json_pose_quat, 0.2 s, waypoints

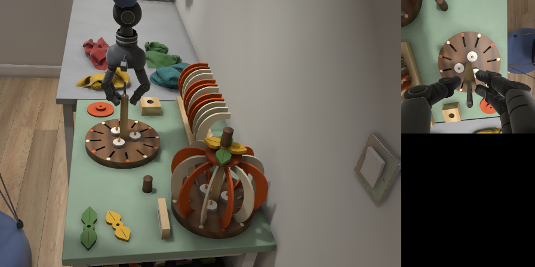R 642 -80 183, 1 0 -100, -98 19 -1, 26, tips 0 -25 177, 15 24 178, -15 24 178. Base. Camera 580 -1170 830, 23 79 -57, 97 -19 13
{"arm": {"position": [0.642, -0.080, 0.183], "rotation": [0.004, -0.636, 0.772, -0.003], "gripper": 0.026, "thumb": [0.000, -0.025, 0.177], "index": [0.015, 0.024, 0.178], "middle": [-0.015, 0.024, 0.178]}, "base": [0.000, 0.000, 0.000]}

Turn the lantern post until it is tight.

{"arm": {"position": [0.640, -0.078, 0.183], "rotation": [0.005, -0.785, 0.620, -0.001]}}
